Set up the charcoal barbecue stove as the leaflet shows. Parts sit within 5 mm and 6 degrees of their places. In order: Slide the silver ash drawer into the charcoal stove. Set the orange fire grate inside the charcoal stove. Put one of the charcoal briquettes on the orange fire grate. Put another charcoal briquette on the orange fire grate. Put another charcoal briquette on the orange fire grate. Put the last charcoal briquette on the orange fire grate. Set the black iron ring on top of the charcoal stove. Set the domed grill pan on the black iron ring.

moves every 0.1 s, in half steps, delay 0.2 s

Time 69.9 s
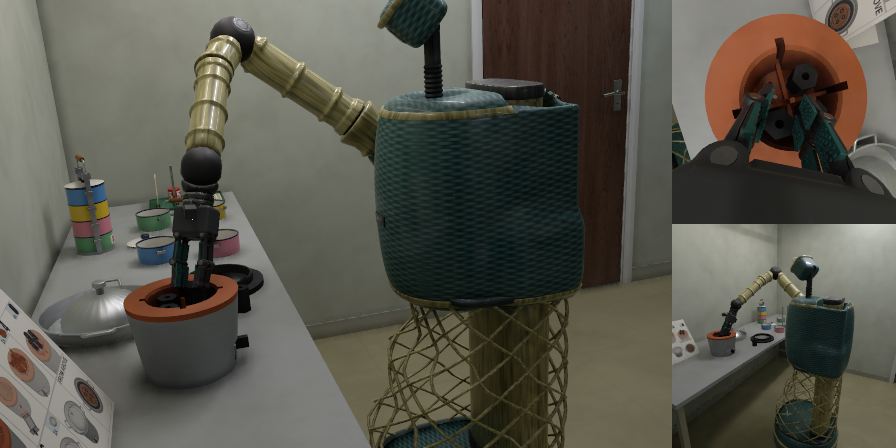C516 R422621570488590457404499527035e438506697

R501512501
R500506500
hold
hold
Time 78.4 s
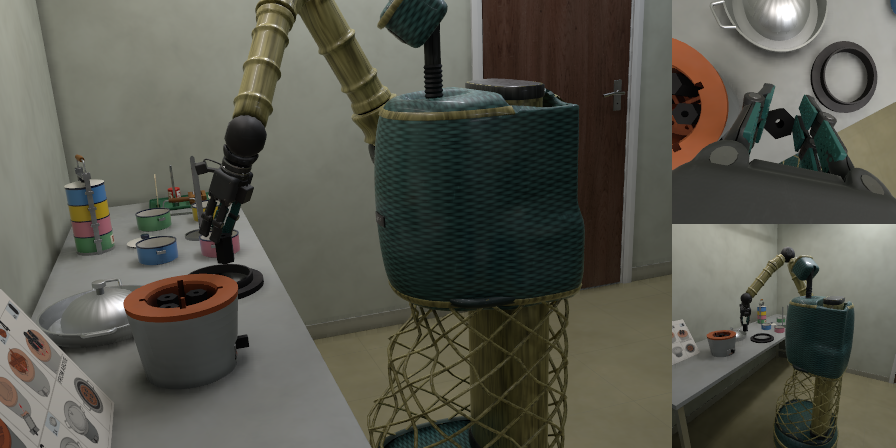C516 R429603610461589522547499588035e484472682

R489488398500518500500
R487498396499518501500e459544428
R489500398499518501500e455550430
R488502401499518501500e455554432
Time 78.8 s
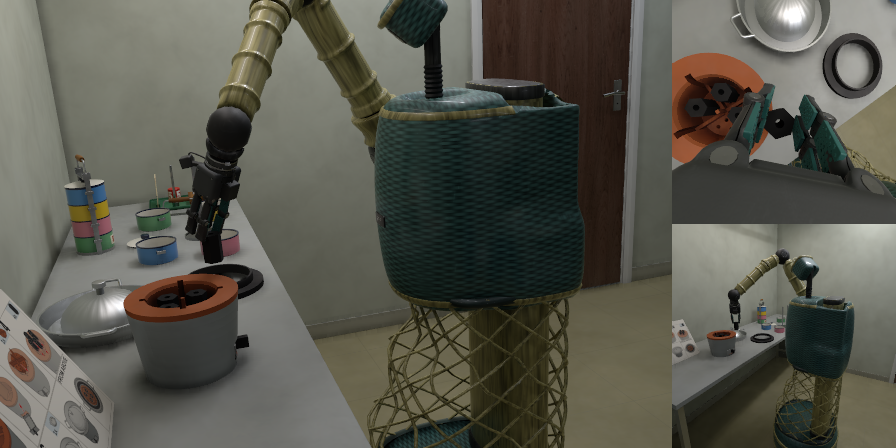C516 R427599591464589528558498582035e483476669

R492500411499516501500e458554444
R492500425499512501500e472546450
R494500450499508501500e483532464
R497500470500506500500e481524480
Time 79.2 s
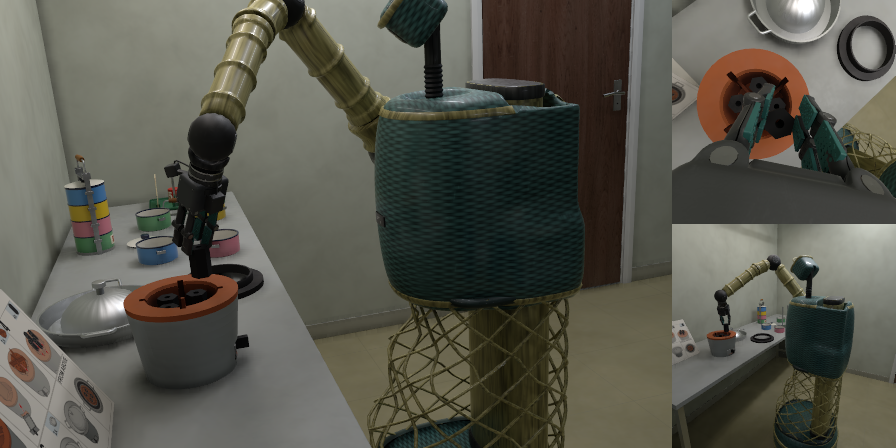C516 R425599570467589532568499574035e473487655

R498500477500504500500e478522491
R498500483e480518494
R499500490500502500500e487510498
hold
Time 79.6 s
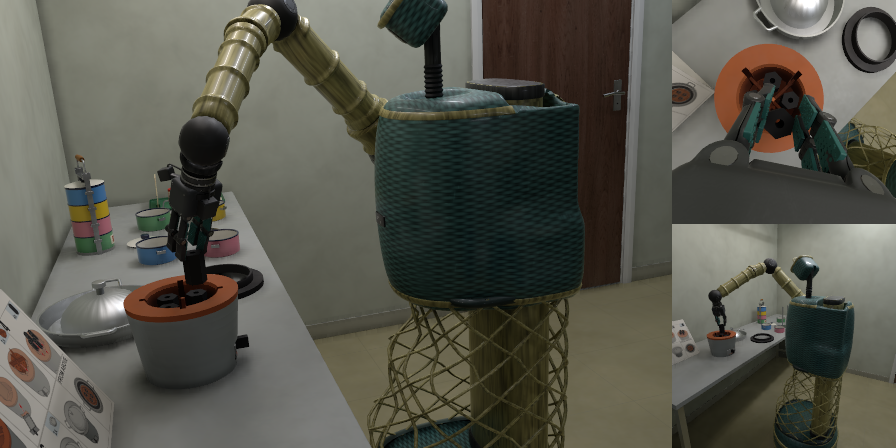C516 R424599563468589533571499571035e468494649

hold
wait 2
R500510500
R499520499497502500500
R497530500
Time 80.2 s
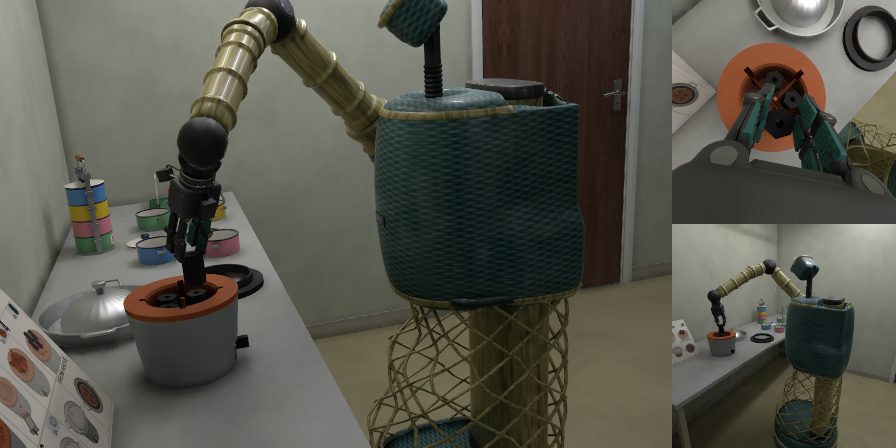C516 R424599563469589533571499570035e467495649

R499532501
R500534500
R501536499
R500542500
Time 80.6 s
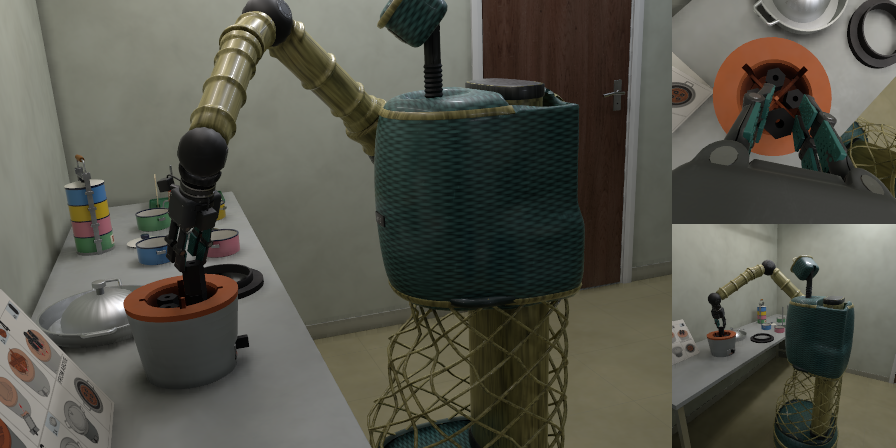C516 R424605563469589533572500570035e465497648

R500548500
R500552500
R501552501e473530492
R501540501e466532502
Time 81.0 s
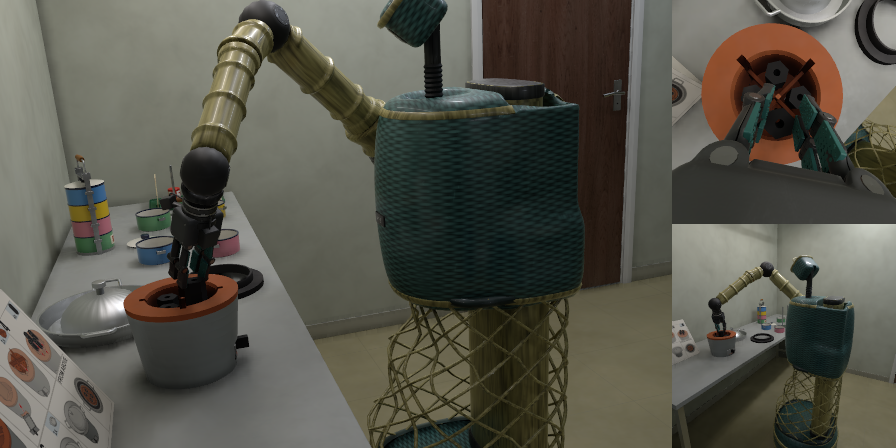C516 R424614562469589533572500570035e464500645

R500530500e470528503
R500518500
R501512499
hold
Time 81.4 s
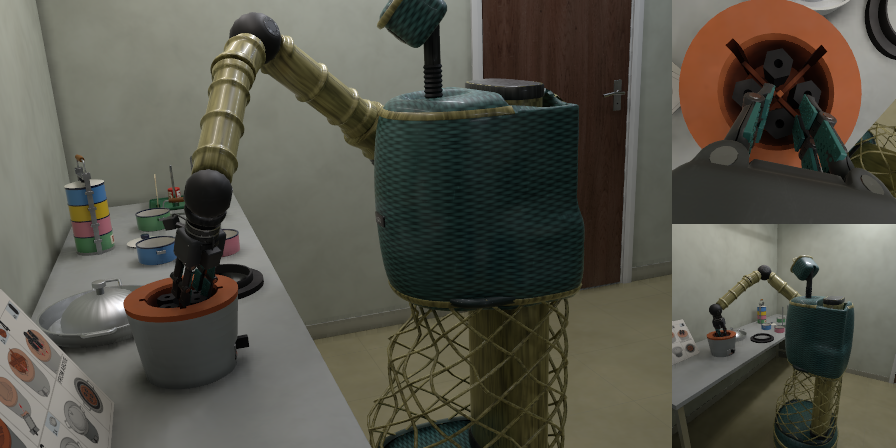C516 R424623563469589533572500570035e458506644

hold
R500504500499500499510
R500504500499500499506
R500502500
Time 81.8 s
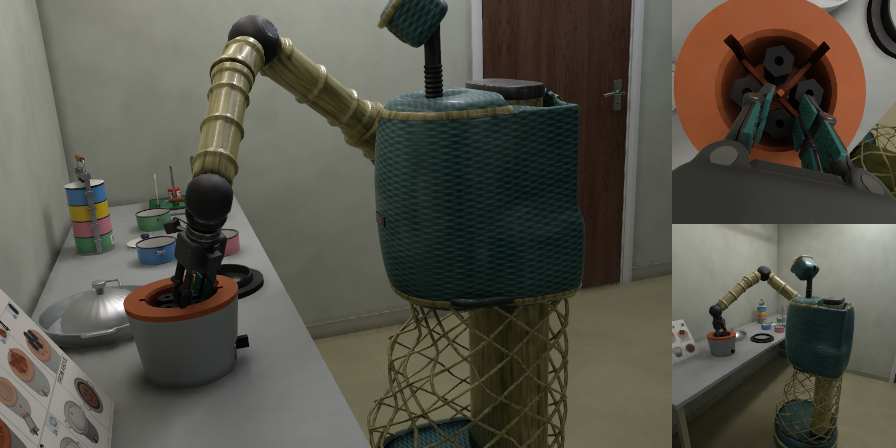C516 R424624563469589533572499570035e457507644

hold
hold
hold
hold
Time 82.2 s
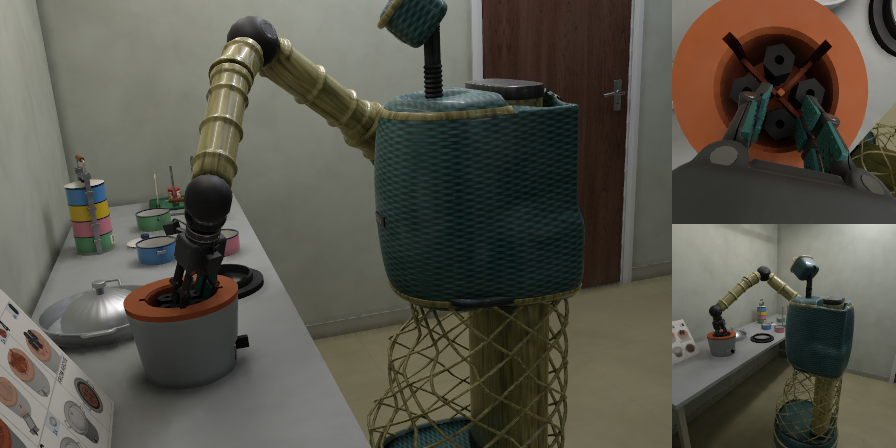C516 R424625563469590532572499570041e457508644

R500486500
R500470500
R501454499
R501444501
R504438510500494500500
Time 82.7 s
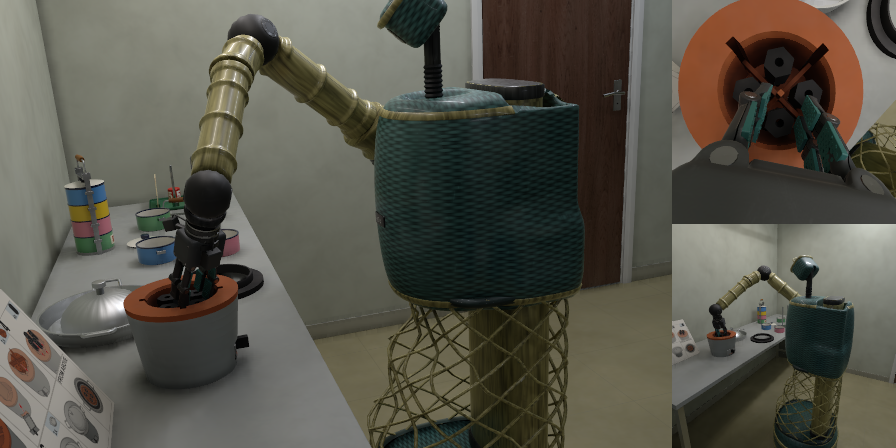C516 R424621562469590532572500570041e458505646

R505438526499488499493
R497462561497478494500
R483492593495470491500
R476508608493466490500
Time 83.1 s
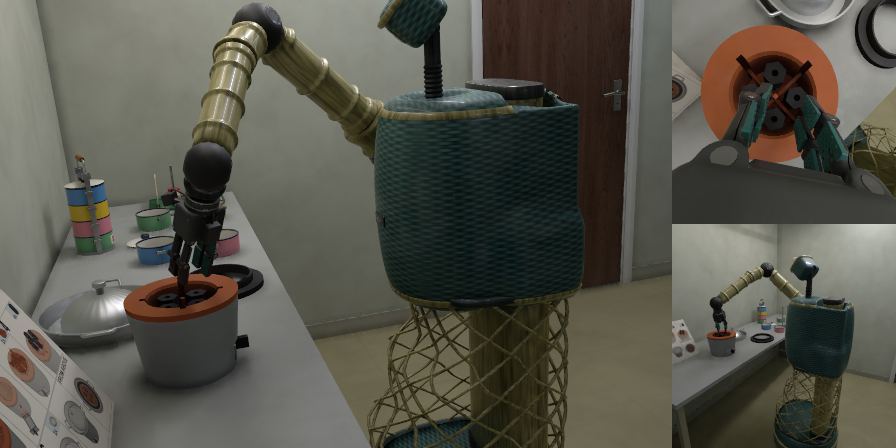C516 R425609565468590530569500573040e460500652

R476510608495464491500
R480510607495464491500
R480512607496466490500
R477516610497466489500
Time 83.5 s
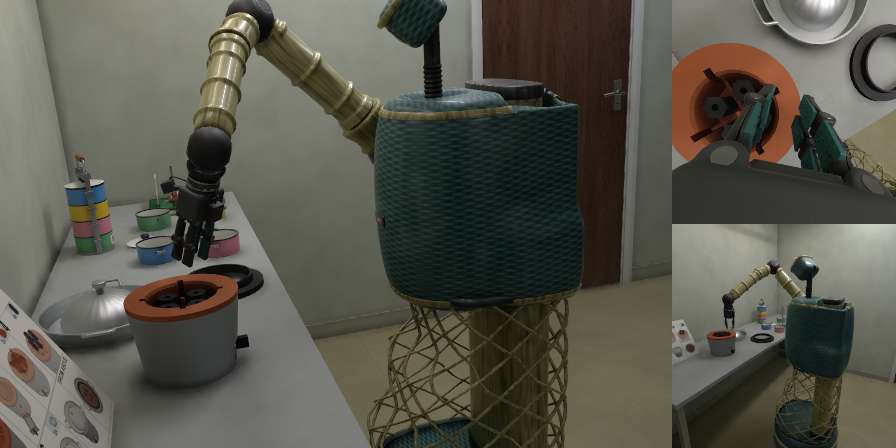C516 R420609586468593518549499587034e452494678

R476518608499466490500
R479520606499466490500
R480522607499466490500
R479526606500466489500
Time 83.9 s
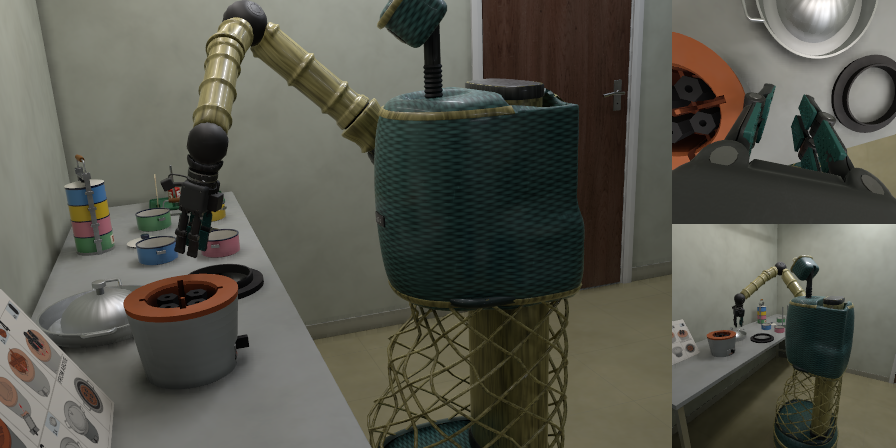C516 R415613612472596507521499598034e444498715

R479530606500464489500
R480532601500466489500
R482532600502466490500
R480534601504466490500
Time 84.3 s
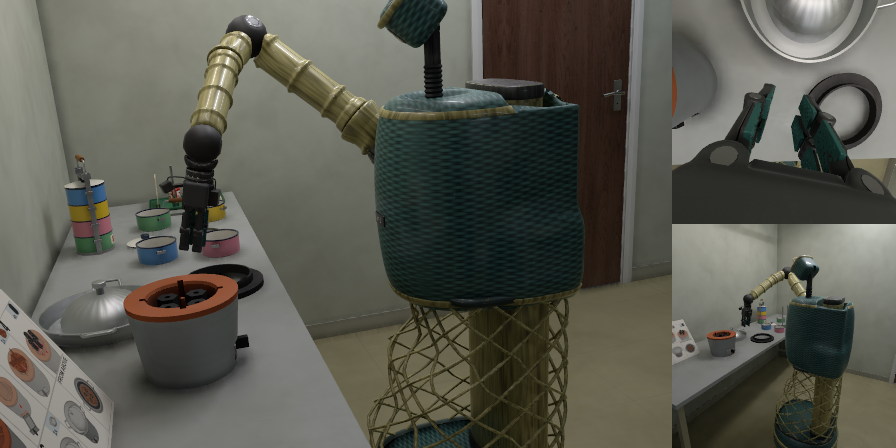C516 R411619635480598499495500600034e442509744

R480536601504466490500
R480540601503464489500
R480540599504464490500e516566595
R479542600506466492500
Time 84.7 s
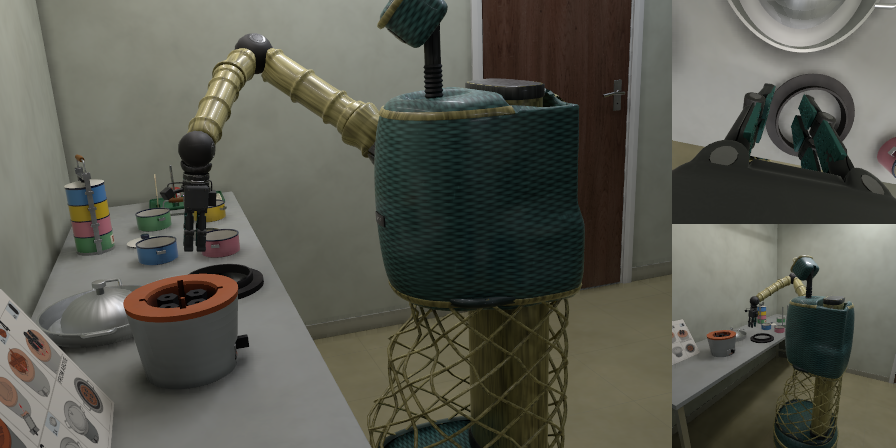C516 R407626654487599497472499596034e444518762

R480544599506466492500
R483544593506466492500
R484540587507470493500
R487530568506476494500
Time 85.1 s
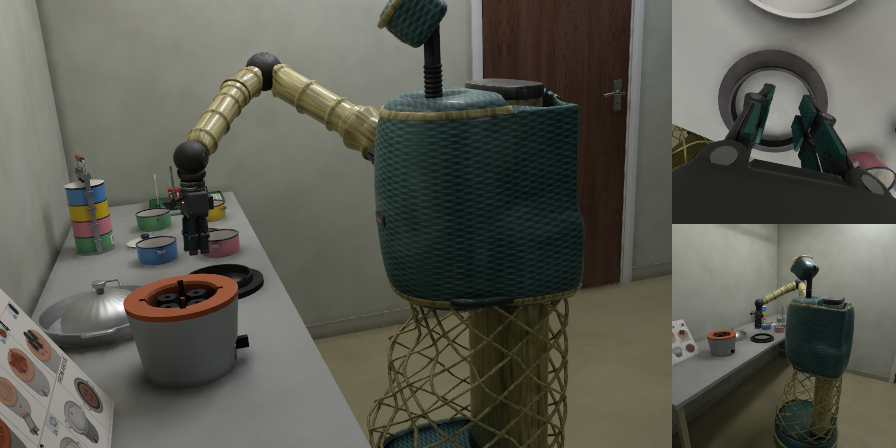C516 R403636678496600497445500584034e449535785

R492522546504484496500
R495512527504490499500
R497506514503494500500
hold
